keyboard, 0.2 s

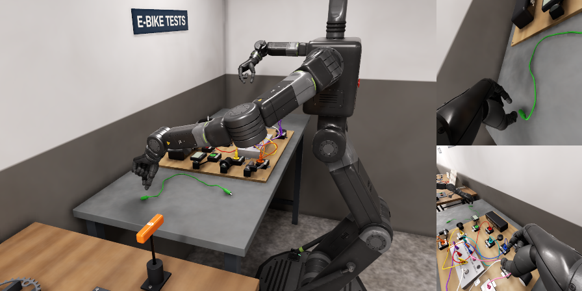R 148 307 1767, 8 82 -57, -99 0 -15, 12, tips 15 28 124, 15 66 125, 6 43 74, -10 40 66, -21 39 59. L -270 541 1064, -27 96 -13, 44 0 -90, 9, tips 15 -30 124, 15 -65 125, 6 -44 74, -10 -40 66, -21 -39 59. Base. Camera 1421, -1 35 94, 100 2 0

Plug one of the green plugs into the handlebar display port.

L> d1 s3 k1 e9 j3 x9 thumb 1 -6 -2 index 1 5 -1 ring 0 0 -1
